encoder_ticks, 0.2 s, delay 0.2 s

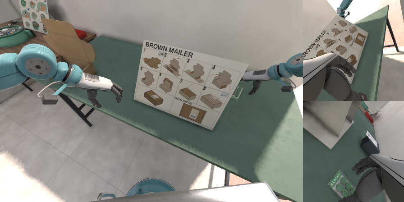R joints 76 67 -77 57 119 -57 -74, 548 -525 55, 7 -11 -99, 68 73 -3, 78, tips 15 0 124, 22 93 125, 4 93 125. L joints 94 55 -85 117 95 -55 -12, 446 133 154, -3 -1 -100, -31 95 0, 57, tips 15 -11 125, 21 -83 126, 4 -83 125. Torso joints 250. Base. Camera 165 -7 513, 60 -6 -80, -9 -100 0
2917,2815,1174,2692,3404,1399,1207,78,15,0,124,22,93,125,4,93,125,3114,2676,1075,3385,3132,1425,1910,57,15,-11,125,21,-83,126,4,-83,125,250,0,0,2048

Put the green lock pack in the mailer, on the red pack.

2873,2768,1168,2636,3433,1445,1165,79,15,0,124,22,94,125,4,94,125,3113,2676,1075,3384,3132,1425,1909,57,15,-11,125,21,-83,126,4,-83,125,250,0,0,2048
